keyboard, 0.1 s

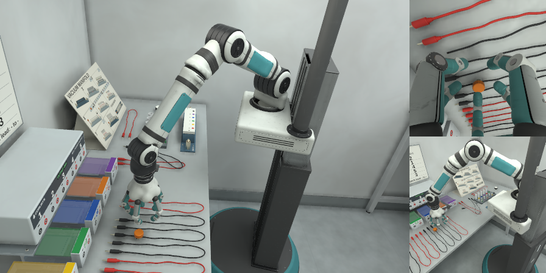R -132 775 724, 0 100 0, 37 0 -93, 59, tips 0 -38 146, 36 -12 146, 22 30 146, -22 31 147, -36 -12 146. Base. Camera 843, 5 53 84, 100 -9 0

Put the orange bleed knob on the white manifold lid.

> a3 f4 s15 q7
